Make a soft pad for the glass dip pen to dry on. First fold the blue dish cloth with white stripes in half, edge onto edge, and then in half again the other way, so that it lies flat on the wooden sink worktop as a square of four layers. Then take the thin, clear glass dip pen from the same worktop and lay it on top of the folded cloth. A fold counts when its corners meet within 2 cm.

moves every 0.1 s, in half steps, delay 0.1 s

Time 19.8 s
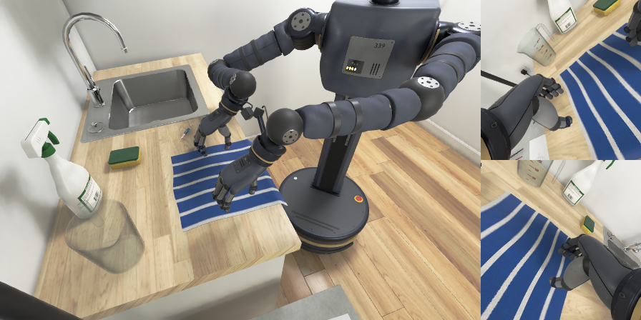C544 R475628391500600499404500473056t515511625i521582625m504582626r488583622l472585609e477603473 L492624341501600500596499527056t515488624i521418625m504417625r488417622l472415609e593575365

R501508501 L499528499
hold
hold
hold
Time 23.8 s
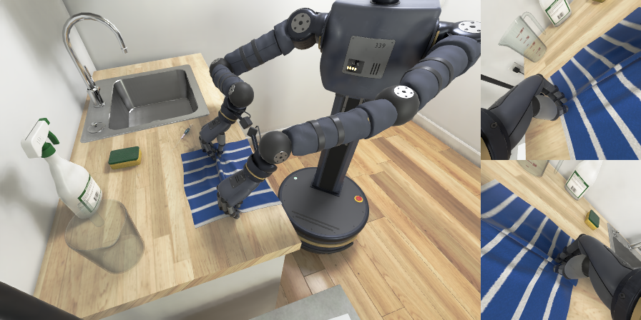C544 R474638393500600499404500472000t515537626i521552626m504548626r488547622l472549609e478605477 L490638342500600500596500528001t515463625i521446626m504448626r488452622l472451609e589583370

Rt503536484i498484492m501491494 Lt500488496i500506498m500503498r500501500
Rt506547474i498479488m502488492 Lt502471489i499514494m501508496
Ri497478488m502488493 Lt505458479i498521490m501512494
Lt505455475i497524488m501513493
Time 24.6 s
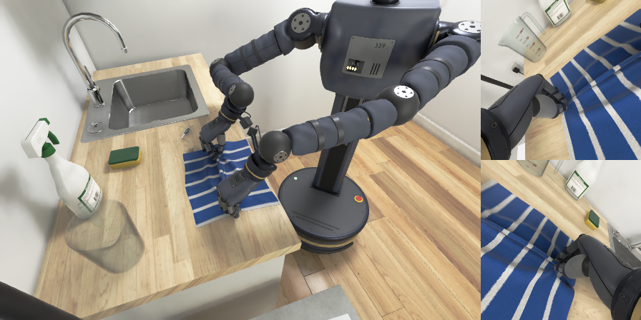C544 R474638393500600499404499472000t516540625i522552626m503547625r488547622l472549609e478605477 L490638343500600500596500528000t516460625i521447626m502452625r488453622l472451609e589583370

R499476493500500503500 L500478489499500507500
R496458487500498506500 L499460484497500511500
R497448486499498507500 L499448484496500513500e523476472
R496444482497496508500 L497442480496500516500
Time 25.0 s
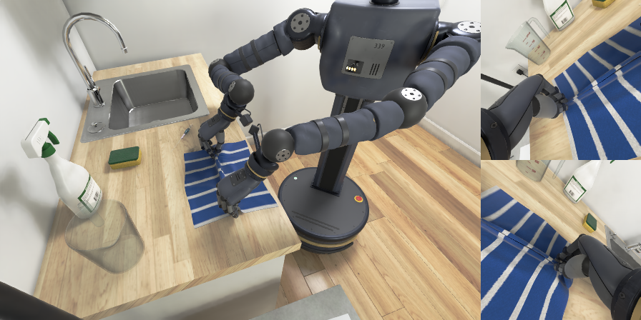C544 R473633391498600499404497471000t516540625i522552626m503547626r488547622l472549609e478604475 L489634341495600499596505528000t516460625i521446626m505451625r488453622l472451609e593582366

R490440473496492510500 L491440472496500518500
R484440462496490513500 L487440462493500521500
R483438455494490514500 L487438453493500521500
R486436452494488511500e494476463 L487438451494500523500
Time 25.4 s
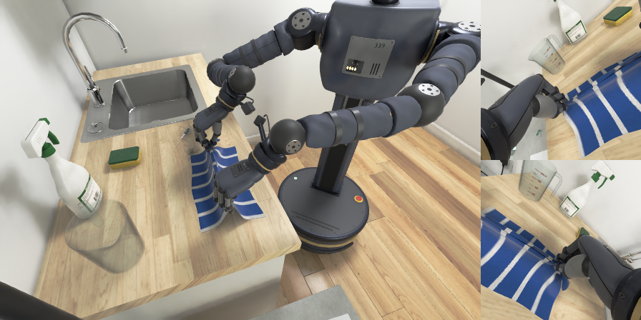C544 R471620385490599496406489466000t516540625i522552626m503547626r488547622l472549609e477601469 L487620334481598494594520527000t516460625i521446627m505451625r488453622l472451609e596577362

R486436452494488511500 L487438451493500524500
R486440458496490513500 L487442456494500523500e497478500
R487450465494492511500 L489450463494500520500
R491466475496494507500 L491466475496500513500
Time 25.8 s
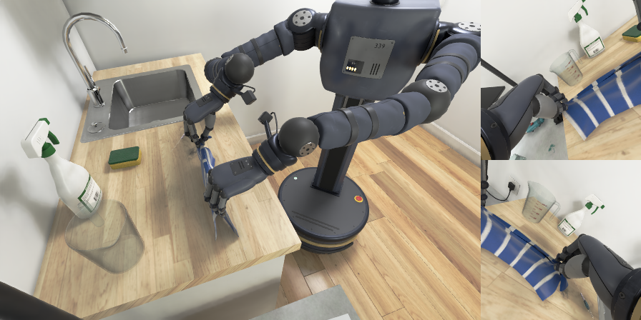C544 R467606374481598492411480459000t516540625i522552626m503547626r488547622l472549609e476596460 L483607324465593490589536526000t516460625i521446627m505451625r488453622l472451609e597574361

R496484490 L497486489497500506500i497527487
L499496499
hold
R500500500
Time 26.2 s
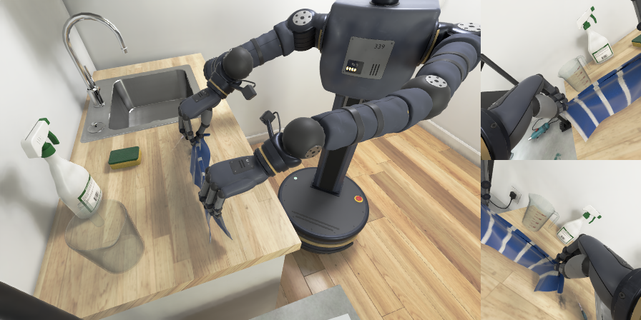C544 R466602371479597489413476457000t516540625i522552626m503547626r488547622l472549609e476595457 L482602320459591488587542525000t516460625i522447627m505451625r488453622l472451609e596573362

hold
hold
hold
hold
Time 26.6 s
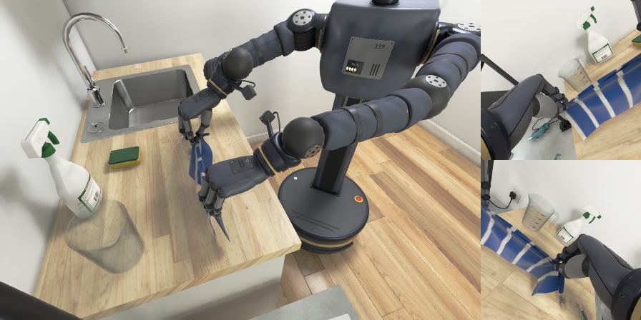C544 R466602371479597489413476457000t516540625i522552626m503547626r488547622l472549609e476595457 L482602320459591488587542525000t517460625i522447627m505451625r488453622l472451609e596573362

hold
hold
hold
hold
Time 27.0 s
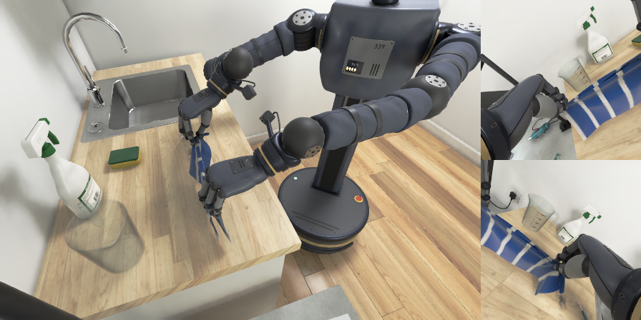C544 R466602371479597489413476457000t516540625i522552626m503547626r488547622l472549609e476595457 L482602320459591488587542525000t517460625i522447627m505451625r488453622l472451609e596573362

hold
hold
hold
hold
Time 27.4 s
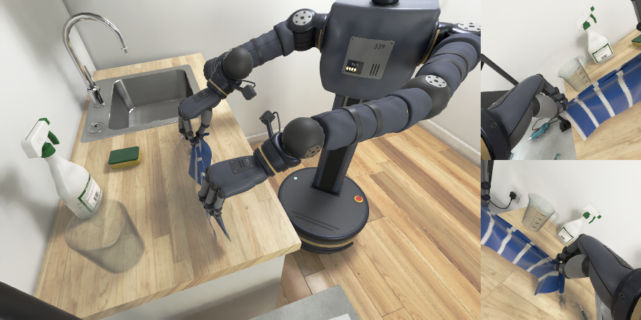C544 R466602371479597489413476457000t516540625i522552626m503547626r488547622l472549609e476595457 L482602320459591488587542525000t517460625i522447627m505451625r488453622l472451609e596573362

hold
R517518506 L516516504
R534536511 L534534508
R547546513500496500500 L550546510
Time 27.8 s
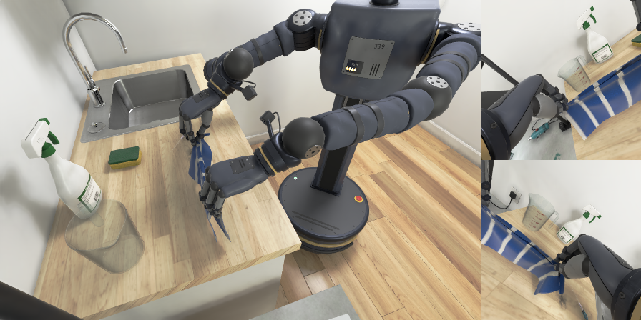C544 R467603371479597489413476458000t516540625i522552626m503547626r488547622l472549609e477596457 L483603321459591488587542525000t517460625i522447627m505451625r488453622l472451609e598573360

R554548514500494500500 L555550513
R557550517500492500500 L557552517500500503500
R557550520500490500500e506518520 L558552518499500504500
R558550518500488500500 L561554518500500503500
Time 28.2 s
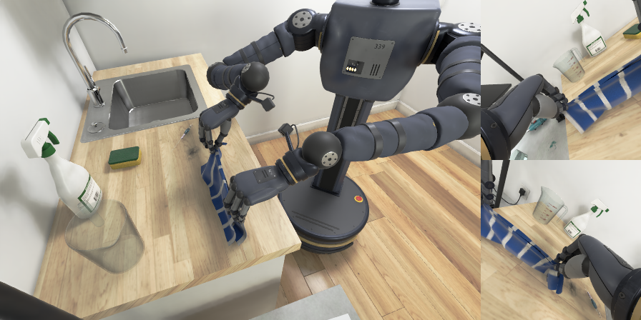C544 R478614374479597488415476454000t516540625i522552626m503547626r488547622l472549609e478602461 L494614324458590488587543525000t517460625i522447627m505451625r488453622l472451609e614578349

R559550517500488500500 L561552518500500503500
R559552517500488500500 L559552517500500503500
R557550517500490500500 L558550515500500503500
R548544514501492499500 L550544513500500503500
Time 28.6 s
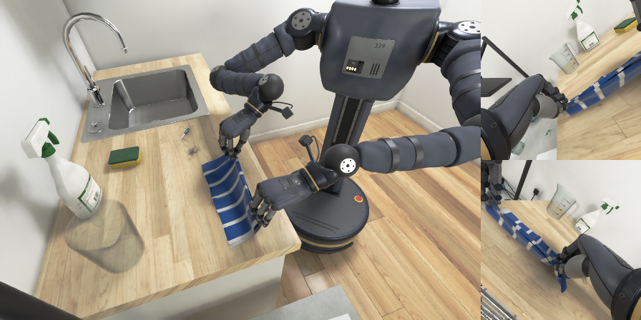C544 R491626378480597486419475447000t516540625i522552626m503547626r488547622l472549609e480607465 L507626328456589487585546525000t517460625i522447627m505451625r488453622l472451609e629588344

R538536513501494499500 L540536511
R530530510 L531530508
R524522507t505542475i497476488m502488493 L523524506t504457475i496526487
R513514504t503531484i498484492m502495495r500504500l500504501 L513514504t503468484i497518492m499506496r500495500l499496501
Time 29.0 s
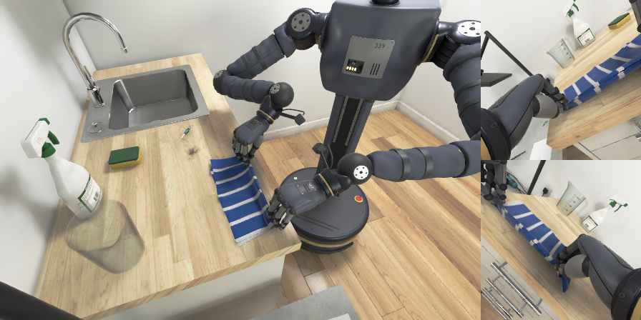C544 R500634381481597486421476443000t516541625i522552626m503547626r488547622l472549609e482612466 L517634330455588487585547525000t517460625i522447627m505451625r488453622l472451609e639597345

Rt500508495i499500497m501508499r500510500l499511501 L504504501t500491495i498502497m499494499r499488500l501492500
R499500501t499491499i501510499m500511498r500514500l500515500 Lt498509499i498489500m499485501r500484500l499486501
Rt499486500i503510499m500514500r500510500l500512500 Lt497513500i496486500m500486500l500485500
Rt499484502i502509500m500513501r500509500l501506499 Lt498516501i497489499m500488500r500492500l499491500
